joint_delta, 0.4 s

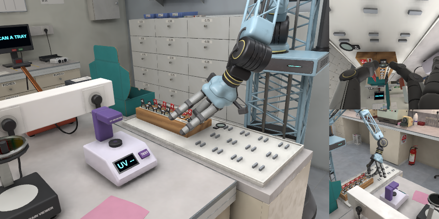R joints -19 43 -6 101 -40 53 50, 720 8 81, 1 -59 -81, 99 -10 8, 27, tips 0 -26 175, 30 125 157, 0 24 178, -30 125 157. Torso joints 597. Camera 1427 468 430, -70 -62 -35, -65 76 -5

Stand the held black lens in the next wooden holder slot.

R468527487490462536503501t500500500i500501500m500501500r500499500
